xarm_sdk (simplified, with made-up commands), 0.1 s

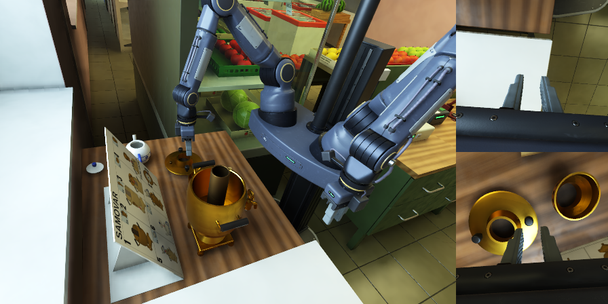R 427 -224 124, -4 11 -99, 47 88 8, 24. L 308 315 244, -1 1 -100, -98 21 1, 24. Base. Camera 834 453 752, -53 -59 -61, -80 58 14
right.set_servo_cartesian([427.4, -223.7, 124.0, 175.3, -5.2, 152.6])
right.set_gripper_position(188)
left.set_servo_cartesian([307.5, 315.0, 244.2, 179.4, 0.6, -102.1])
left.set_gripper_position(184)
base.move(0.0, 0.0, 0.0)

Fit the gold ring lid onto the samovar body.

right.set_servo_cartesian([429.0, -224.8, 100.4, 177.9, -2.1, 159.9])
left.set_servo_cartesian([307.4, 315.1, 243.8, 179.4, 0.1, -102.1])
